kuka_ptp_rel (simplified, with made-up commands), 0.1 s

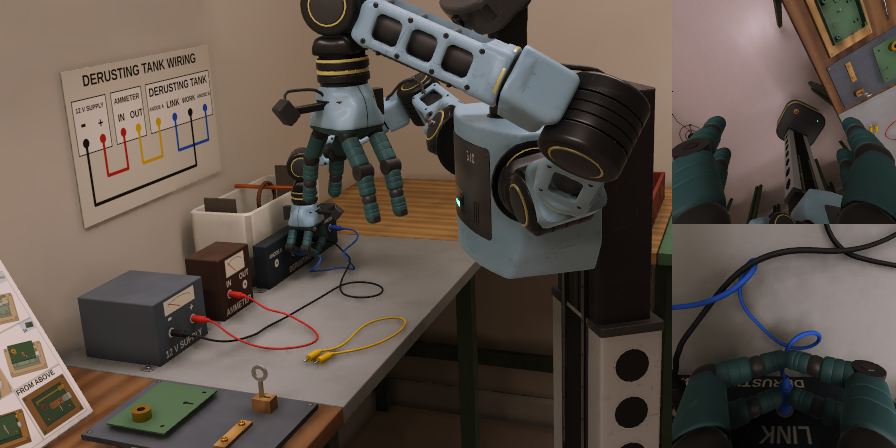R joints 31 102 -58 91 101 -63 -69, 335 -586 36, 1 -1 -100, 52 85 0, 0, tips 19 -4 109, 19 7 110, -19 10 106, -19 -9 107. L joints 169 64 -134 99 -56 115 -35, 362 359 408, 0 0 -100, 43 -90 0, 112, tips 19 66 131, 19 -66 131, -19 -66 131, -19 66 131. Torso joints 684. Base. Camera 507 1359 664, -12 -96 -27, -99 14 -7

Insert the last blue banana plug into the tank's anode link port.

R: PTP_REL {A1 0.02, A2 0.09, A3 -0.01, A4 0.02, A5 0.07, A6 -0.01, A7 -0.06}
R: GRIP(0.5)
R: SET_thumb({thumb_x 0.0, thumb_y -11.9, thumb_z 8.4})
R: SET_index({index_x 0.0, index_y 11.5, index_z 13.0})
R: SET_middle({middle_x 0.0, middle_y 10.0, middle_z 11.0})
R: SET_ring({ring_x 0.0, ring_y -10.6, ring_z 11.1})
L: PTP_REL {A1 0.05, A2 0.04, A3 0.01, A4 0.04, A5 0.00, A6 0.03, A7 0.03}
